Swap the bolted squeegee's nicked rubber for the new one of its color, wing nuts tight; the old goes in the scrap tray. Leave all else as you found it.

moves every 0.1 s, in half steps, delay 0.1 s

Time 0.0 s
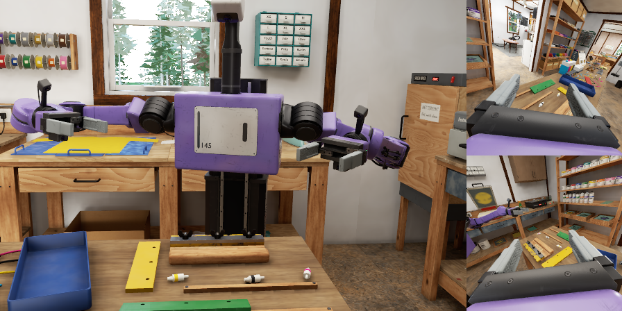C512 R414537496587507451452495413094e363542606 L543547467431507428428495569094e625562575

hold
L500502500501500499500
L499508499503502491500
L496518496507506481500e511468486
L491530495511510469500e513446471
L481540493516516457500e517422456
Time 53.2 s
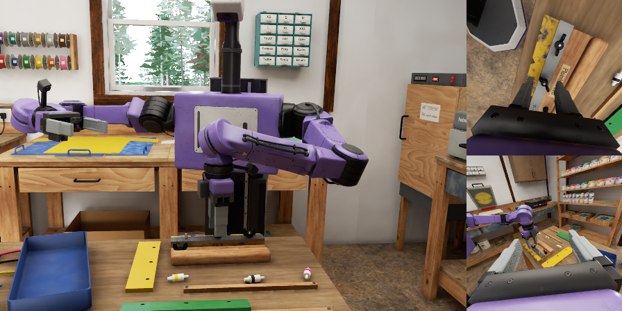C512 R414537496587507451452495413094e363541606 L490595483500600500517500401043e569557505

L500498500500660500500
L501498499500658500500
L501498501500658500500
L500500500500660500500
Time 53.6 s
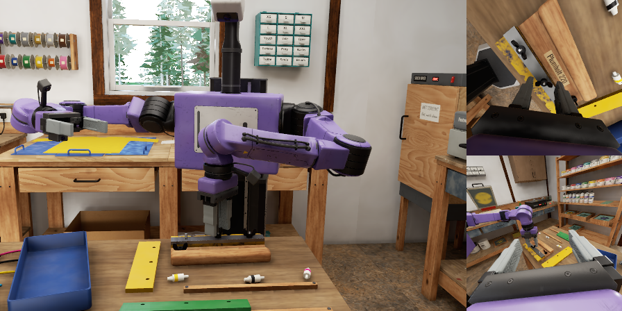C512 R413537496587507451452495413094e363541606 L490595483500600500433500425043e570551504

L500500500500660500500e503468497
L500500500500660500500
L500500500500660500500
L500498500500660500500
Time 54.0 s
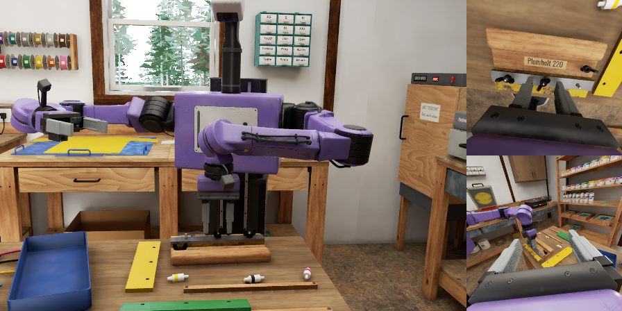C512 R413537496587507451452495413094e363541606 L490595483500600500400500505043e571545503

L500500500500660500500
L500500500500660500500
L500500500500660500500e500474500
L500498500500660500500
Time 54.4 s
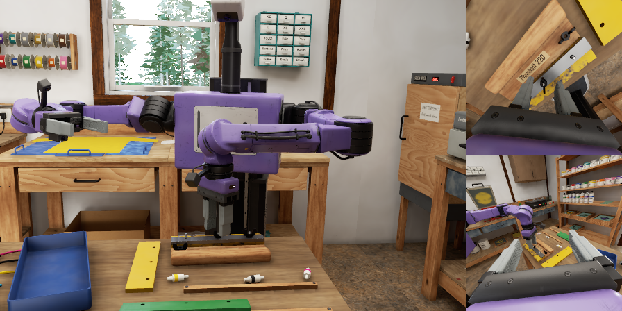C512 R413537496587507451452495413094e363541606 L490595483500600500442500582043e571538503

L500500500500660500500
L501500501500660500500
L500500500500660500500
L501500499500660500500
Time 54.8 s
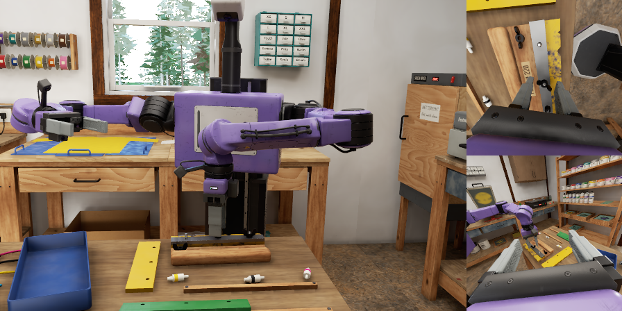C512 R414537496587507451452495413094e363541606 L490595483500600500528500596043e571534503

L501498499500660500500e500478503
L501498499500660500500
L501500501500660500500
L500500500500660500500
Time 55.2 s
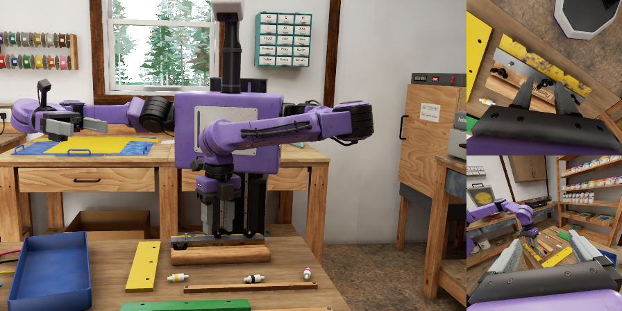C512 R413537496587507451452495413094e363541606 L490595483500600500592500538043e571530504

L500500500500652500500
L500498500500610500500
hold
hold
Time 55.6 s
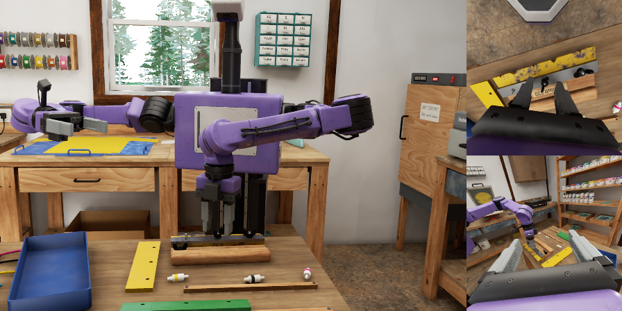C512 R413537496587507451452495413094e363541606 L490595483500600500591500458043e570526504

hold
L500500500500502500500
hold
hold
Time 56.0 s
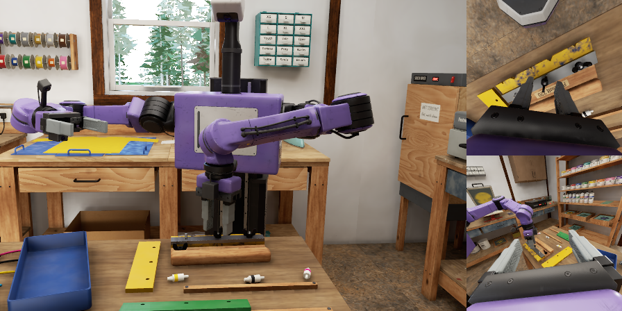C512 R413537496587507451452495413094e363541606 L490594483500600500586500448043e570525504

hold
L501500501500492500460
L501500501500478500460
L500502500500436500477e500514497
L499502501500394500500
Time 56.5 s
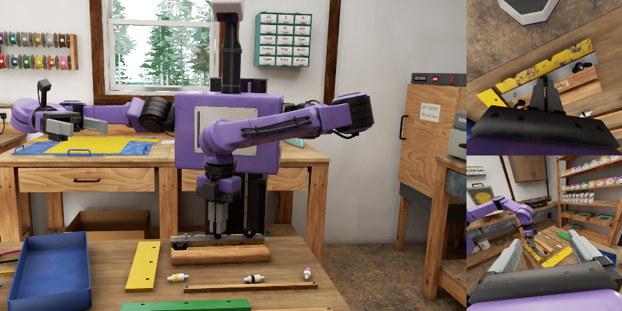C512 R413537496587507451452495413094e363541606 L490594483500600500588500452004e570526504

L499504501500362500500
L499506501500348500500
L499506501500344500500e503528497
L499506501501342501500
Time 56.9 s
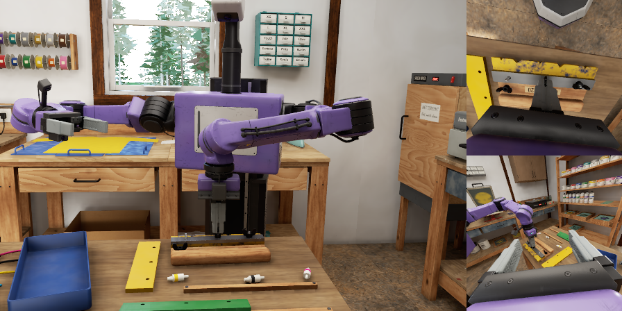C512 R414537496587507451452495413094e363541606 L490594483500600500599500515003e570528504

L499506501501340501500
L499506501501340501500
L499506501501340501500e500534497
L497506500501340501500
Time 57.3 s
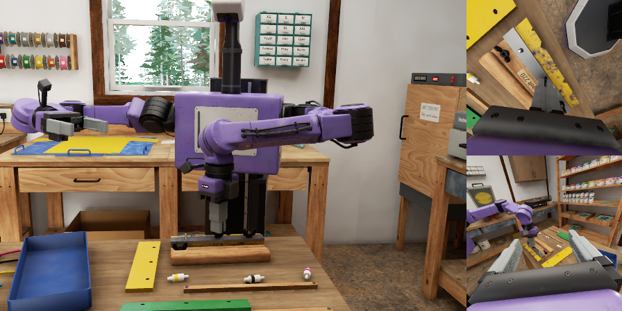C512 R414537496587507451452495413094e363541606 L490594483500600500551500586003e571532503

L497506500501340501500
L499506499500340500500
Re500498500 L499506499500342500500e503538500
L499506499500342500500
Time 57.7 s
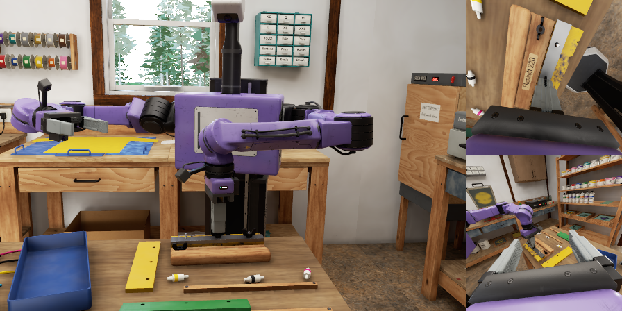C512 R414537496587507451452495413094e363542606 L490594483500600500465500594003e571537503

L499506499500340500500
L499506499500340500500
L499506499500340500500
L499506499500340500500e497544503
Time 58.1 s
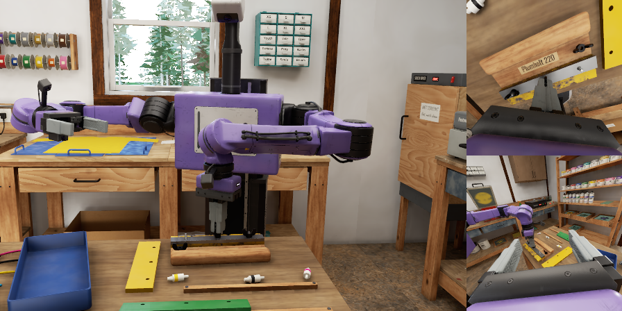C512 R414537496587507451452495413094e363541606 L490594483500600500405500532003e571542503

L500506497500340500500
L500506497500340500500
L500506497500340500500
L500506497500340500500
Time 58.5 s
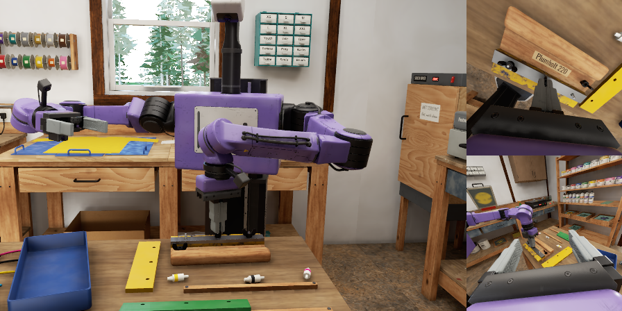C512 R413537496587507451452495413094e363541606 L490594483500600500415500447003e570548504

L501504499500340500500
L501504499500340500500e492546509
L501502499500340500500
L500500500500340500500
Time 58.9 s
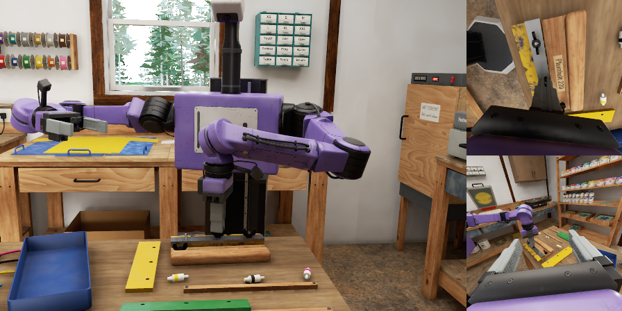C512 R413537496587507451452495413094e363541606 L490594483500600500487500401003e570554504

L500500500500340500500
L500500500500348500500
L500500500500390500500e483536509
hold
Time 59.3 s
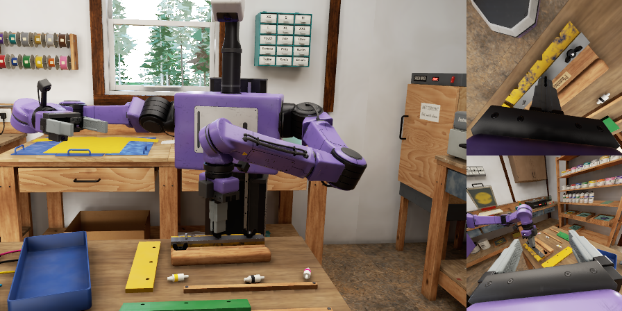C512 R414537496587507451452495413094e363541606 L490594483500600500569500427003e568561506

hold
L499502501501492501500
hold
hold
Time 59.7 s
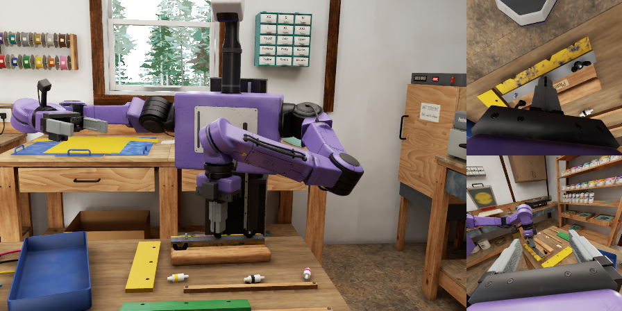C512 R414537496587507451452495413094e363541606 L490594483500600500585500448003e566564507

hold
L499500501500550500540
L499500501500600500500
L500500500500640500500
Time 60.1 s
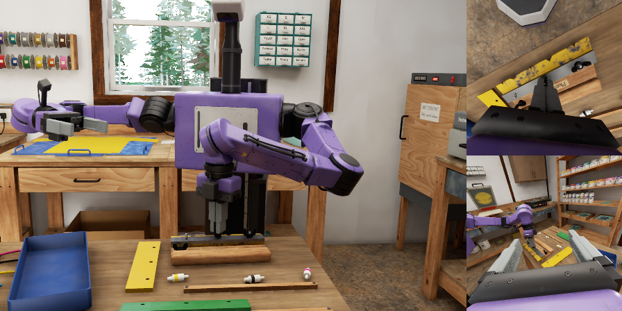C512 R414537496587507451452495413094e363541606 L490594483500600500583500444020e566564507

L501500501500654500500
L503500500500658500500
L500498500500658500500
L500498500500658500500
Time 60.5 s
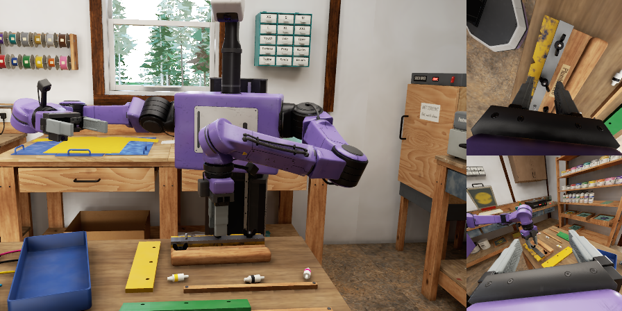C512 R414537496587507451452495413094e363541606 L490594483500600500517500401043e569558505

L500498500500660500500
L501500499500660500500
L500500500500660500500
L500500500500660500500e506466497
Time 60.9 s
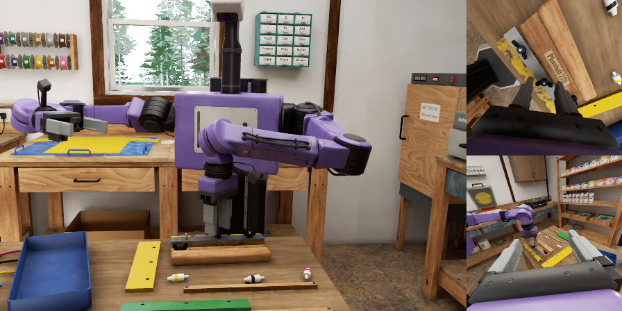C512 R413537496587507451452495413094e363541606 L490594483500600500433500425043e570550504

L500500500500660500500
L500500500500660500500
L501500501500660500500
L500498500500658500500
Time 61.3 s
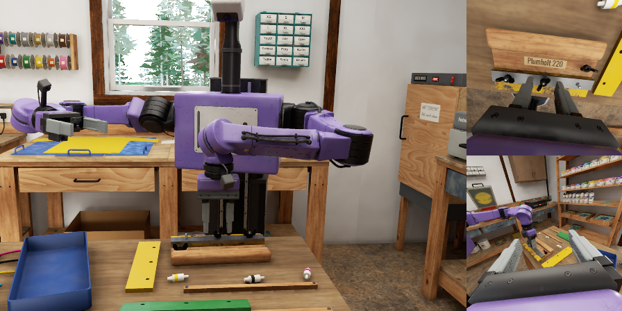C512 R413537496587507451452495413094e363541606 L490594483500600500400500506043e571544503

L500498500500658500500
L500498500500660500500e500472500
L500500500500660500500
L500500500500660500500
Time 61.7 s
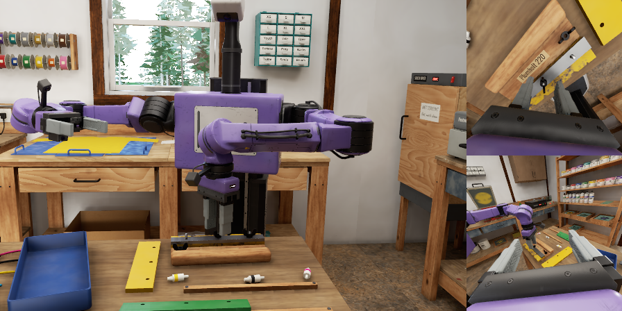C512 R414537496587507451452495413094e363541606 L490594483500600500442500581043e571538503

L501500499500660500500
L500498500500660500500
L500500500500660500500
L500500500500660500500e499480501
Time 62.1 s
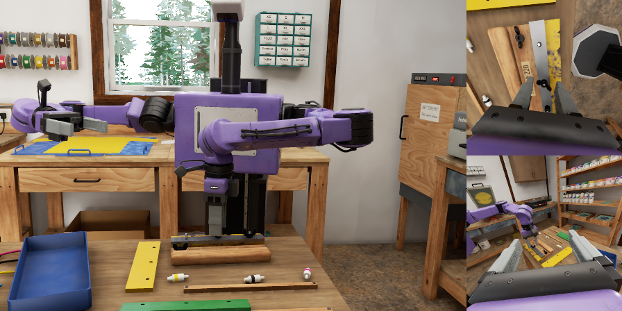C512 R414537496587507451452495413094e363541606 L490594483500600500527500596043e571533503

L501500501500660500500
L501500501500660500500
L500500500500660500500
L500498500500660500500
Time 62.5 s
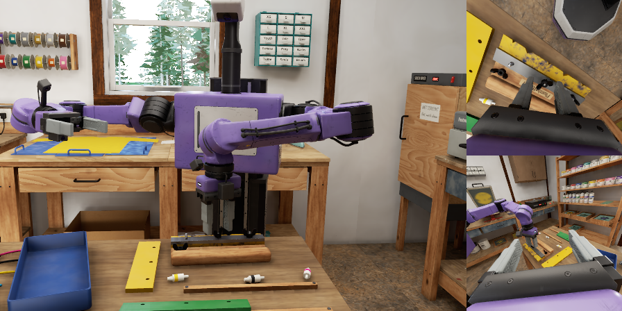C512 R414537496587507451452495413094e363541606 L490594483500600500592500539043e571530504

L500500500500652500500
L500498500500610500500
L500500500500562500500
hold
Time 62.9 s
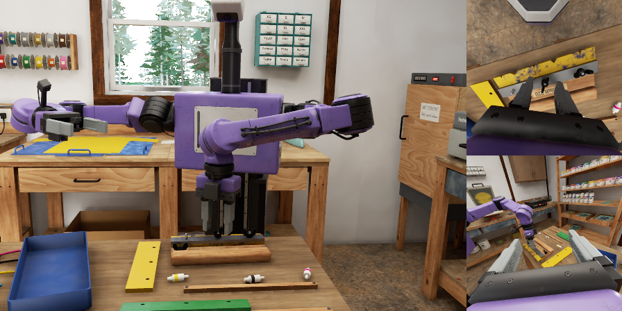C512 R413537496587507451452495413094e363541606 L490594483499600500591500458043e570526504

hold
hold
hold
L500498500500492500460
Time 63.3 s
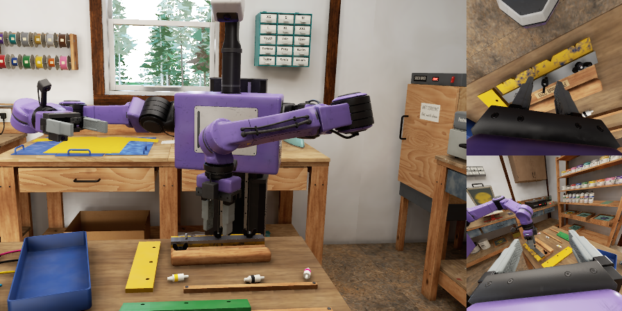C512 R413537496587507451452495413094e363541606 L490594483500600500586500448043e570525504

L500500500500478500460
L500500500500436500474e504514498
L500502500500394500500
L500504500500362500500
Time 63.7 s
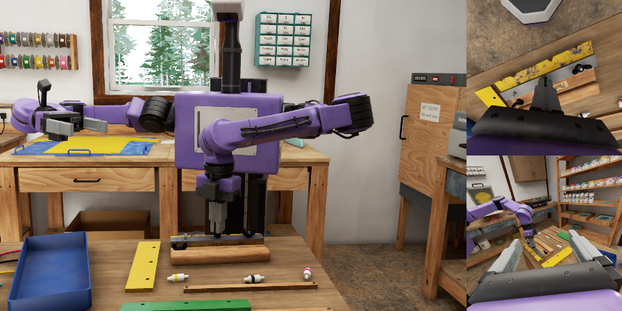C512 R414537496587507451452495413094e363541606 L490594483500600500591500459003e570526504

L500504500500348500500
L500504500500344500500e503526497
L500504500500342500500
L500504500500342500500
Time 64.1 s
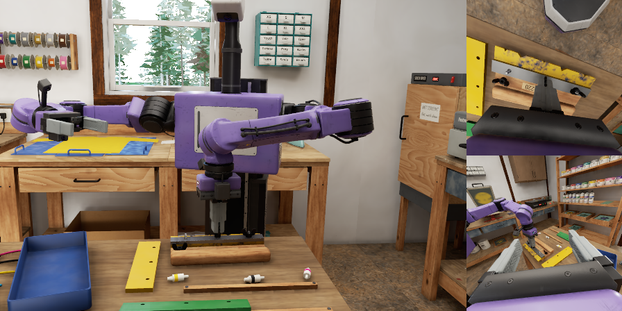C512 R414537496587507451452495413094e363541606 L490594483500600500593500537003e570529504

L500504500500340500500
L500504500501340501500e507534498
L500504500500340500500
L500504500500340500500
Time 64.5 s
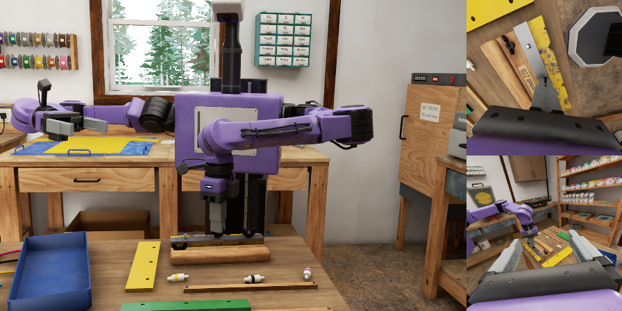C512 R414537496587507451452495413094e363541606 L490594483500600500531500595003e571533503

L500504500500340500500
L500504500500342500500
Re500502500 L500504500500342500500e501540501
L500504500500342500500
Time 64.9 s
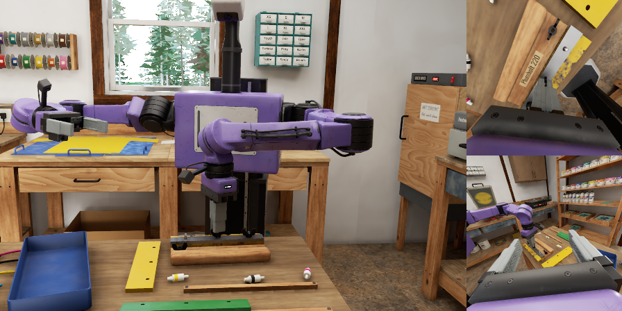C512 R414537496587507451452495413094e363541606 L490594483500600500445500584003e571538503

L501504499500340500500
L501504499500340500500
L501506499500340500500
L501506499500340500500
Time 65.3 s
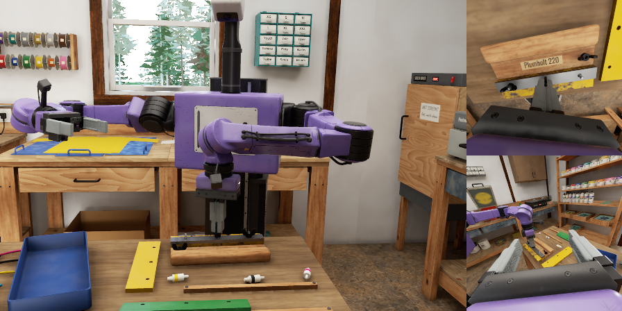C512 R413537496587507451452495413094e363541606 L490594483500600500401500511003e571544503

L501506499500340500500e496544504
L501506499500340500500
L501504499500340500500
L501504499500340500500
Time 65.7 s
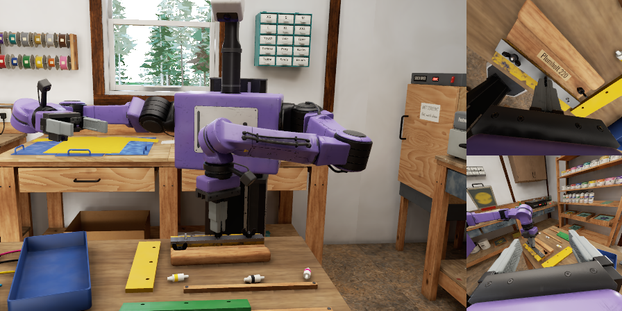C512 R413537496587507451452495413094e363541606 L490594483500600500429500430003e570550504

L501502499500340500500
L501502499500342500500
L500500500500342500500
L500500500500342500500e486548512
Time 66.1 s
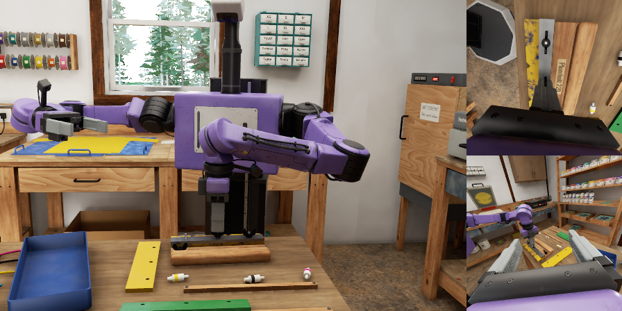C512 R413537496587507451452495413094e363541606 L490594483500600500510500400003e569556505

L500500500500348500500
L500500500500390500500
L500500500501438501500
hold
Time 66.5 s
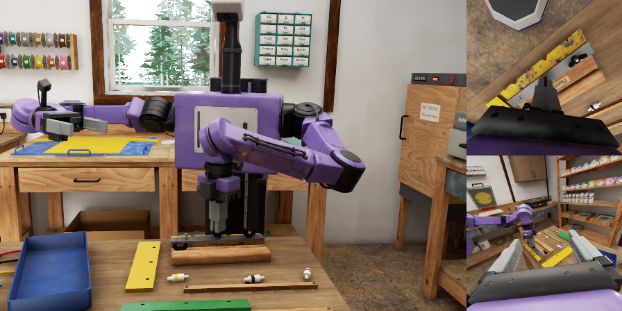C512 R414537496587507451452495413094e363541606 L490594483500600500580499440003e567563506

hold
L500500500500498500500
hold
hold
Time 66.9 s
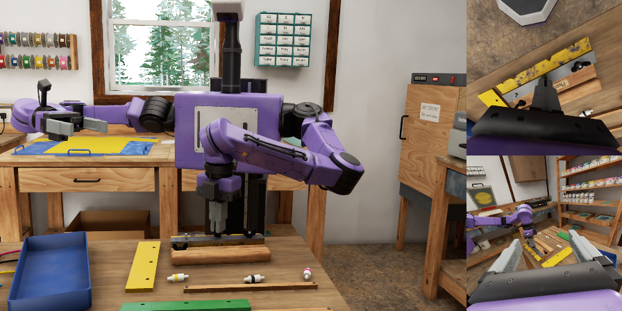C512 R414537496587507451452495413094e363541606 L490594483500600500586500448003e567564507

L500500500500550500540
L499500501500600500500
L500500500500638500500
L500500500500652500500
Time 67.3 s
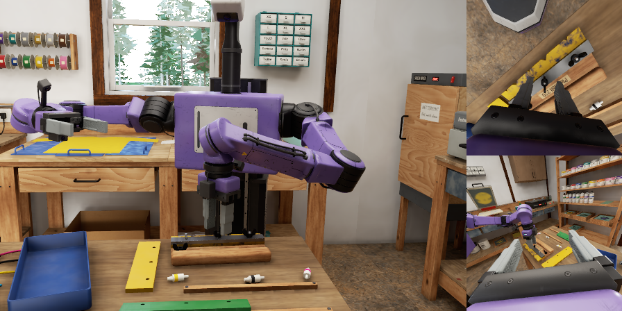C512 R413537496587507451452495413094e363541606 L490594483500600500565500424043e567562506

L501500501500658500500
L500500500500660500500
L500500500500660500500e508466494
L500500500500660500500
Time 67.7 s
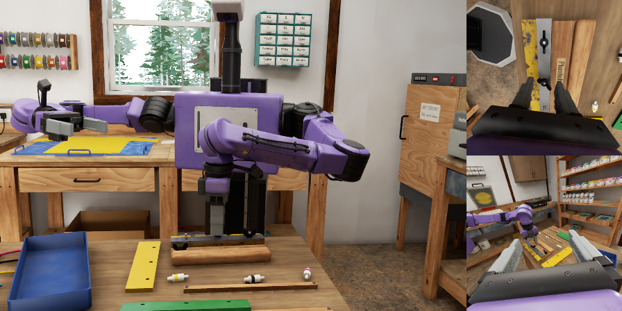C512 R414537496587507451452495413094e363541606 L490594483500600500483500401043e569555505

L501500501500660500500
L500498500500660500500
L500498500500660500500
L500498500500658500500
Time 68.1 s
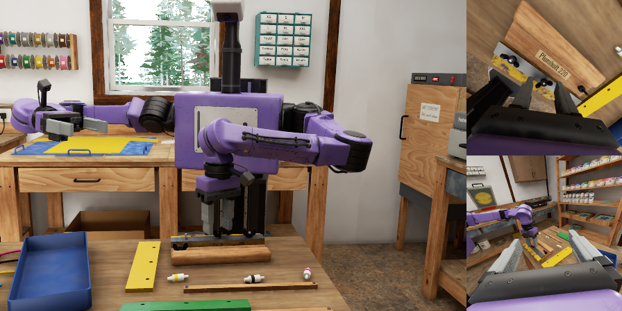C512 R414537496587507451452495413094e363541606 L490594483500600500412500452043e570549504

L500500500500658500500
L503500500500660500500
L503500500500660500500e501468499
L500500500500660500500
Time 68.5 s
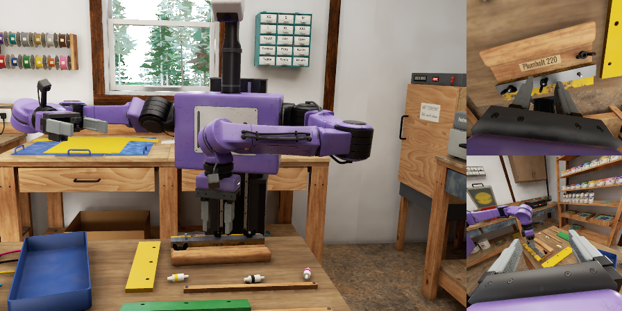C512 R413537496587507451452495413094e363541606 L490594483500600500408500538043e571542503

L500500500500660500500
L500498500500660500500
L500498500500660500500
L500498500500660500500e501476501
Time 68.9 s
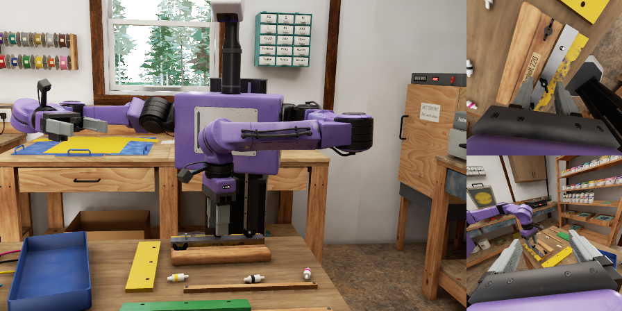C512 R413537496587507451452495413094e363541606 L490594483500600500472500596043e571537503

L500500500500660500500
L500500500500660500500
L500500500500660500500
L500500500500660500500
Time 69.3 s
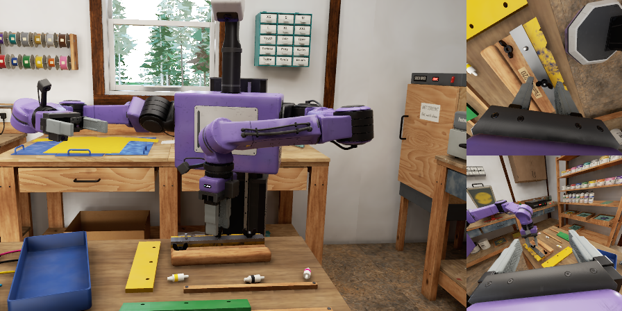C512 R414537496587507451452495413094e363541606 L490594483500600500558500582043e571532503

L500500500500660500500e497476503
L501500501501660499500
L501500501501660499500
L500498500500652500500
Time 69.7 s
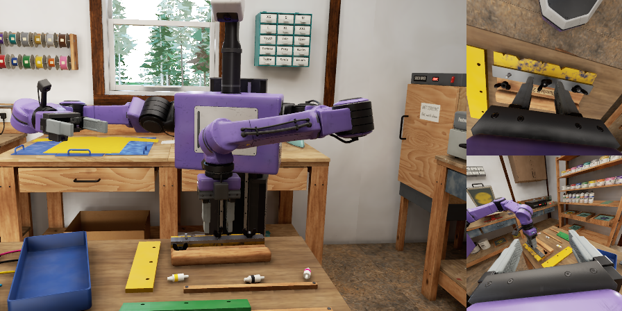C512 R414537496587507451452495413094e363541606 L490594483500600500600500506043e571528504

L500500500500610500500
L500498500500562500500
hold
hold
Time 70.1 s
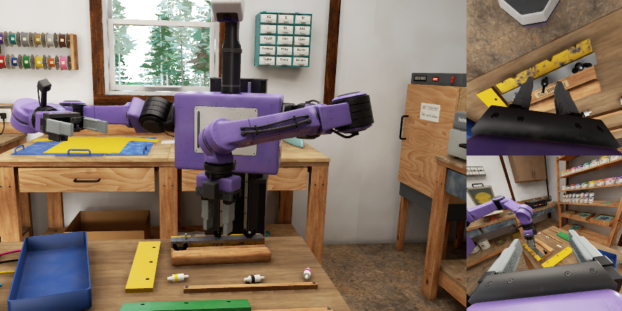C512 R413537496587507451452495413094e363541606 L490594483500600500586500450043e570525504

L500500500
hold
L500500500500496500460e501508499
L500500500500488500460
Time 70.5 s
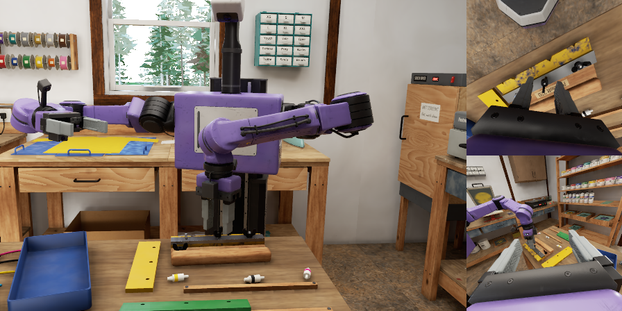C512 R413537496587507451452495413094e363541606 L490594483500600500586500448043e570525504

L500500500500462500471
L500500500500422500500
L500500500500388500500
L500500500500368500500
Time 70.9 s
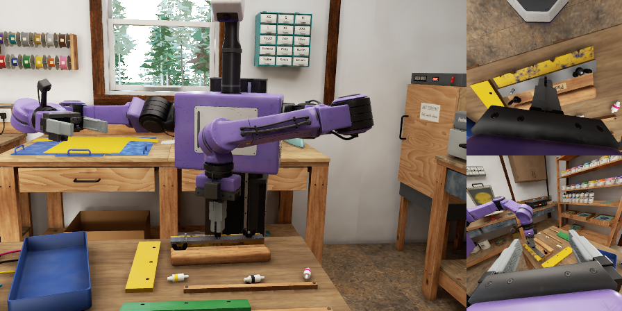C512 R413537496587507451452495413094e363541606 L490594483500600500596500472003e570526504

L500500500500360500500e507522498
L500500500500358500500
L500500500500356500500
L500500500500356500500
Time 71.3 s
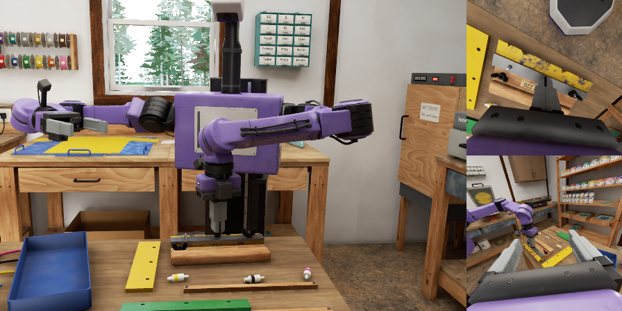C512 R414537496587507451452495413094e363541606 L490594483500600500588500547003e570529504

L500500500500356500500
L500500500500356500500e504526498
L500500500500356500500
L500500500500356500500
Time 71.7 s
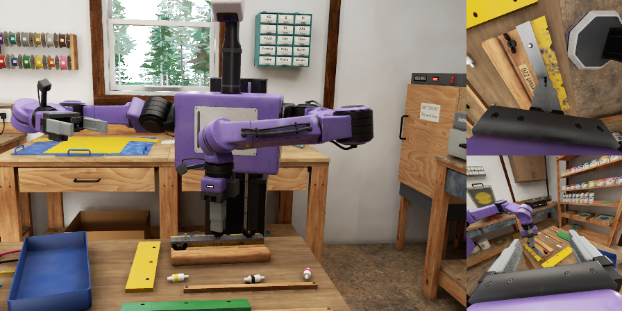C512 R414537496587507451452495413094e363541606 L490594483500600500527500596003e571533503

L500500500500356500500
L500500500500358500500e501532499
L500500500500358500500
L500500500500358500500
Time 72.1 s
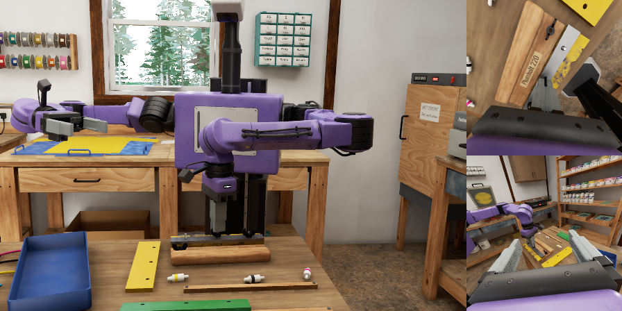C512 R413537496587507451452495413094e363541606 L490594483500600500449499586003e571537503

L500492500499382499500
L500478500500424500500
L493470493500476500500
L484470485500522500500
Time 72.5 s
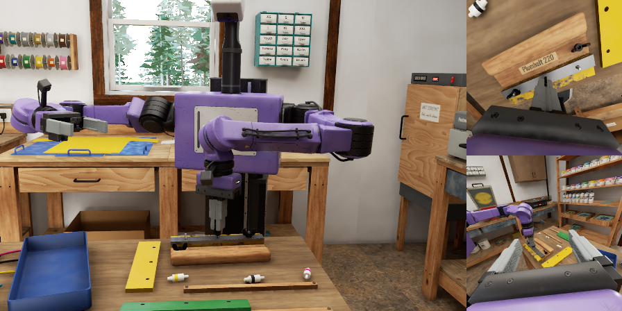C512 R413537496587507451452495413094e363541606 L490592483500600500409500542003e571540503

L470480471500560500500
L458490457500592500500
L452500452500610500500
L454508453499616501500
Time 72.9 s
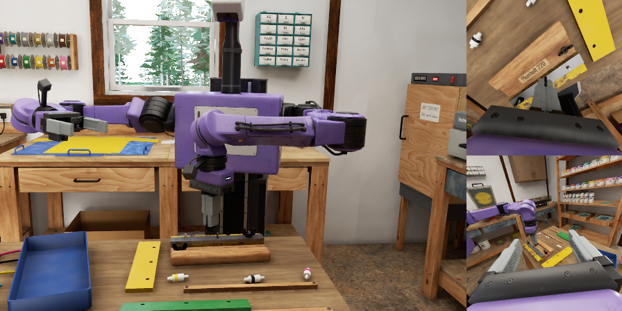C512 R414537496587507451452495413094e363541606 L485589478500600501429500570003e566536502

L465518464499604501500e456494497
L480526478499582501500e474510498
L491526492499556501500e486510498
L497522497e496510499
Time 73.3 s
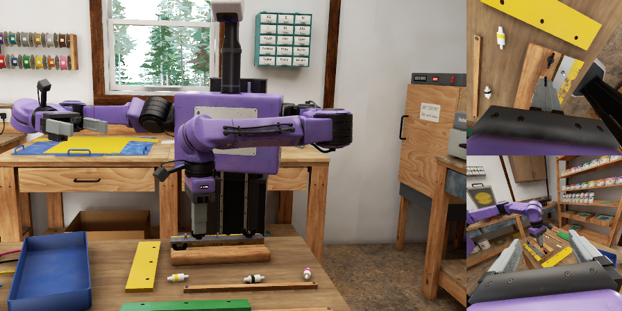C512 R413537496587507451452495413094e363541606 L479592473500600500476500597003e558535502

hold
L500506500500504500500
hold
hold
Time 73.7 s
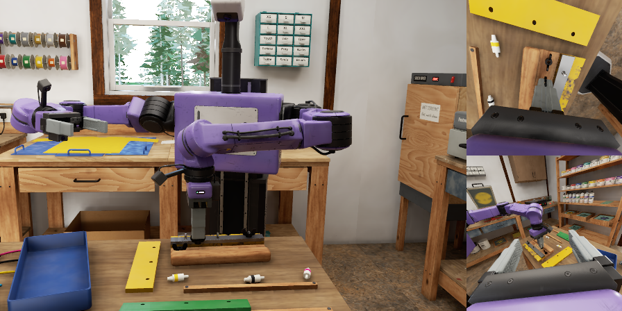C512 R413537496587507451452495413094e363541606 L479594473500600500485500599003e558536502

hold
L501510501500502500500
L502518504
L502524504
L501524501500502500500
